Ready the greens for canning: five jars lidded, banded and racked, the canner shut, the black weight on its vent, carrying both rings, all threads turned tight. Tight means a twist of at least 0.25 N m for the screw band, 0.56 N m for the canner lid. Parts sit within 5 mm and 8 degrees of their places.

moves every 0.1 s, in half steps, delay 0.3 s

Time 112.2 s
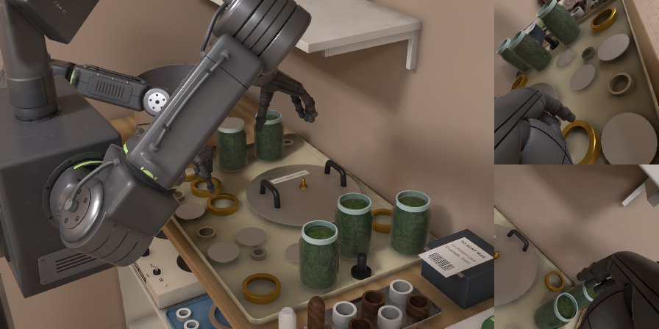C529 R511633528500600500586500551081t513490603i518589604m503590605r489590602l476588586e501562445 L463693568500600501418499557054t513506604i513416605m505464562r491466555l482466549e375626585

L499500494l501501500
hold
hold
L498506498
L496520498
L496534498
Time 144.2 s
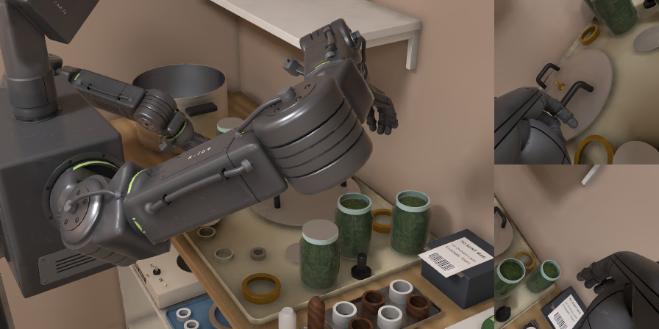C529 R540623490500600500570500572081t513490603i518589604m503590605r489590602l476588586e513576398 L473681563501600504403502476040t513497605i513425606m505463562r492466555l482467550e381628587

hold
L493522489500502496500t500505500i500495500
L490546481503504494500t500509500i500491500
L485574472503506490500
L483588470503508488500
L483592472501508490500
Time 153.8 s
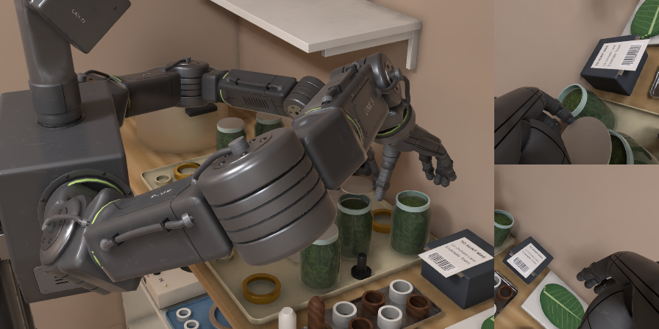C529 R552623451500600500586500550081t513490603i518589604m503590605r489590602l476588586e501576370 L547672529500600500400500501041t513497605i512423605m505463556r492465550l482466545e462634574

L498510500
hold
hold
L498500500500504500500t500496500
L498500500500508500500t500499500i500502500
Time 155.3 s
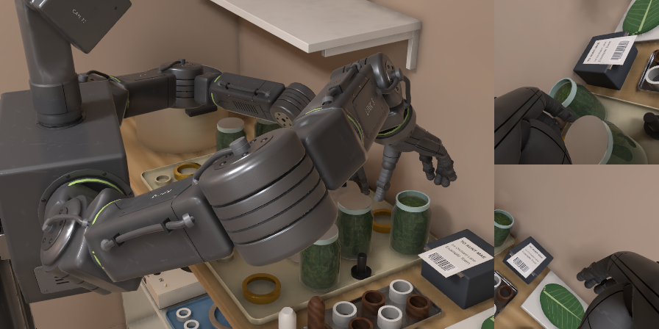C529 R552623451500600500586500550081t513490603i518589604m503590605r489590602l476588586e501576370 L537671527500600501400500502053t512505605i512415605m505463559r492466552l482467547e457633578

L440602497l500500501
L467614504l500500502
L489610511
L499596510e491532493
L501564508
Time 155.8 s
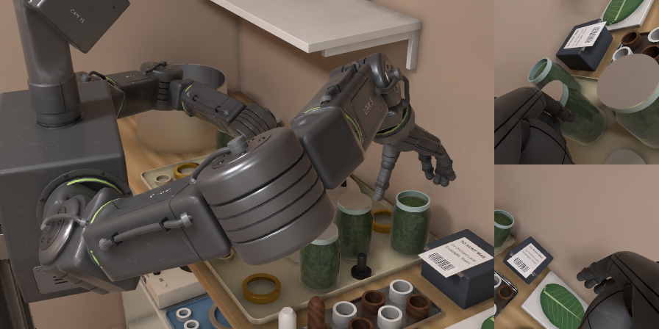C529 R552623452500600500586500550081t513490603i518589604m503590605r489590602l476588586e501576370 L521685525500600501400500501054t512506605i512415605m505463562r492467555l482467549e446638581

L500534504
hold
hold
hold
hold
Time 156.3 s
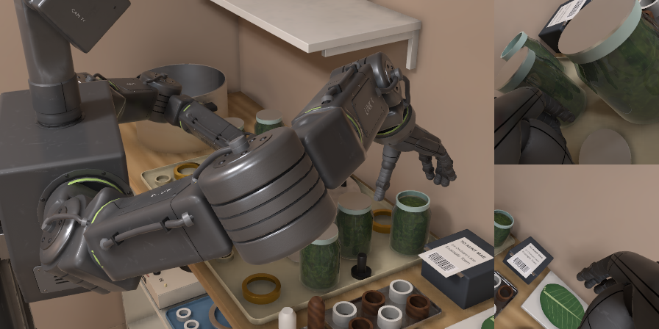C529 R552623452500600500586500550081t513490603i518589604m503590605r489590602l476588586e501576370 L521698526500600500400500502054t512506605i512416605m505463562r492467555l482467550e445642580

hold
hold
L500496498
hold
hold
L498498500
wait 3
Lt500501500i500499500
Lt500503499i500497499
Lt500504499i500496499
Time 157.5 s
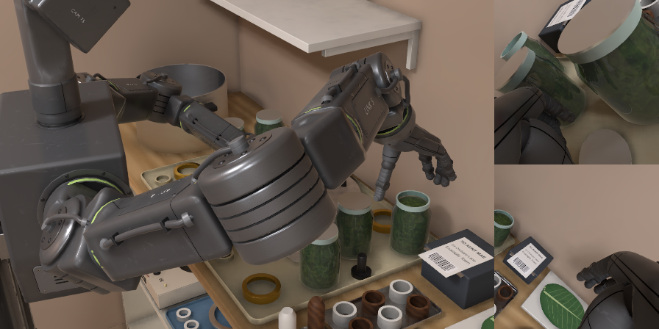C529 R552623452500600500586500550081t513490603i518589604m503590605r489590602l476588586e501576370 L521697526500600500400500502055t512507604i512415605m505463562r492467555l482467550e445642580

Lt500504499
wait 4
Lt500496501i500504501
hold
Lt500495501i500506501
Lt500494499i500506498
Lt500493501i500506501
Lt501481501i501518501m500500498r499499498l501499498
Lt500499498i500500499m500500501r499500500l501500500
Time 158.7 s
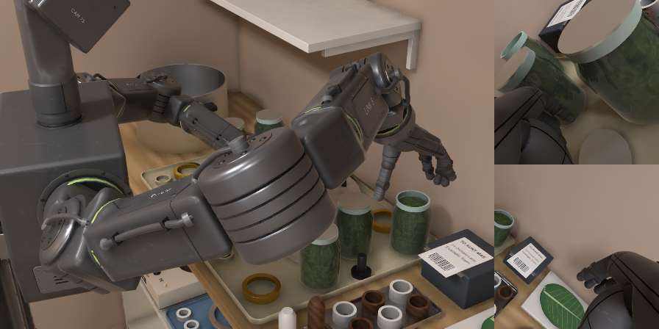C529 R552623452500600500586500550081t513490603i518589604m503590605r489590602l476588586e501576370 L521697526500600500400500502051t513505604i512419605m505463562r492467555l482467550e445642580

Lt501491500i501508499m500500499r500500499l500500499
L498506500t501485499i501514498m500500498r500500498l500500498
L498520500t500504499i500495499m500500501r500500501l500500501
L498534498498500500500t497510497i499488498
L498544498t497515498m500500502r500500502l500500501
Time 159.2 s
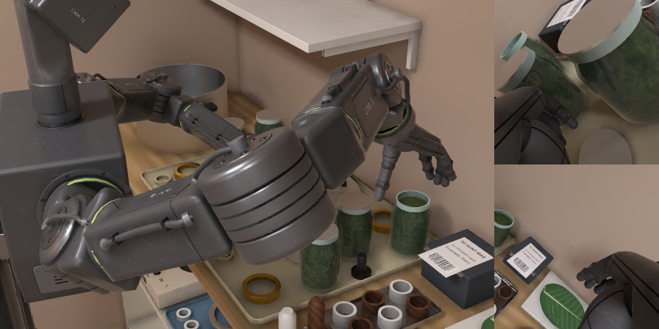C529 R552623452500600500586500550081t513490603i518589604m503590605r489590602l476588586e501576370 L521697526500600500400500502030t513491605i513432605m505463561r492466554l482467549e445642580

L498542498l500500501
L498538500
L498528500
L498516500
hold
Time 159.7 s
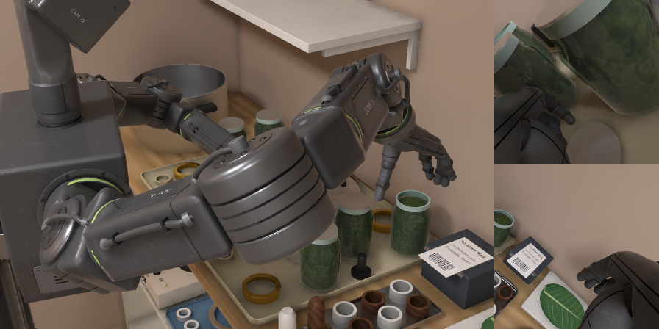C529 R552623452500600500586500550081t513490603i518589604m503590605r489590602l476588586e501576370 L521705526500600500400500502047t511501603i512420603m505464562r492466555l482467550e444646579

Lt501499499
hold
L498506500500500498500t502499500i501501501
hold
L498506500t502499501i501502501
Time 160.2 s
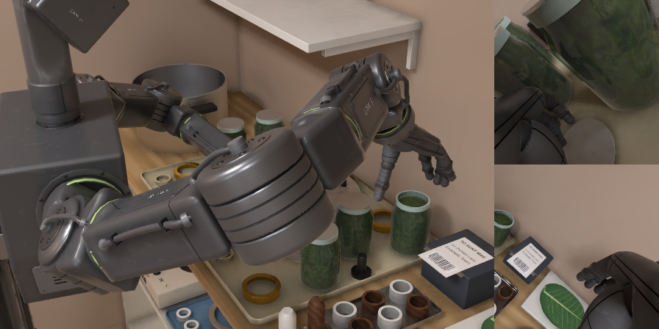C529 R552623451500600500586500550081t513490603i518589604m503590605r489590602l476588586e501576370 L521707526500600500400500502047t510501602i512419602m505464562r492466555l482467550e445646579

Lt502499500
Lt503498498i501504497
Lt502493493i500509490
Lt503488490i501511491
Lt502493499i500503501m500500499r500500499l500500499
Lt500496503i500503506m500500497r500500497l501500498
Li500503506
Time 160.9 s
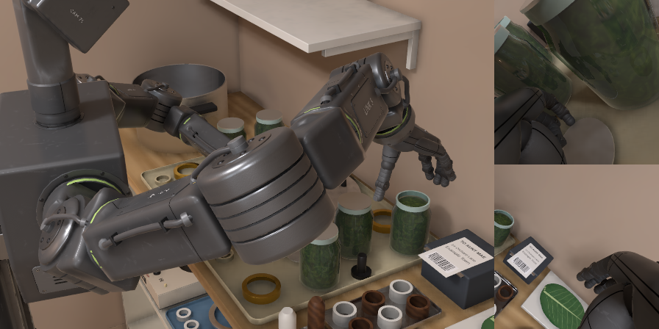C529 R552623452500600500586500550081t513490603i518589604m503590605r489590602l476588586e501576370 L521707526500600500400500502038t512496597i513427595m505464562r492466555l482467550e444647579

Lt500495497i501506497m500500497l501500498
Lm500500497r500500498l501500498
hold
hold
Lm500500497r500500498l500500498
